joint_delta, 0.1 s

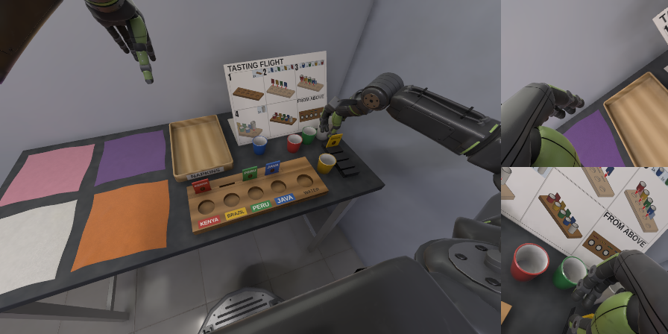R joints 57 78 -56 101 67 -60 29, 503 -435 130, 0 0 -100, 100 -7 0, 13, tips 15 33 125, 24 61 126, 7 61 125, -10 40 66, -21 39 60. L joints 102 15 -65 73 62 -99 51, 588 51 372, 0 0 -100, -100 0 0, 96, tips 15 12 123, 21 -106 124, 4 -106 125, -13 -107 122, -28 -104 102. Torso joints 438. Base. Head -18 50. Camera 97 -26 552, 61 -20 -77, -31 -95 0

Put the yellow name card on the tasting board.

R495504507428542524420501t499499500i500500500m500500500r500500500l500500500 B500500500
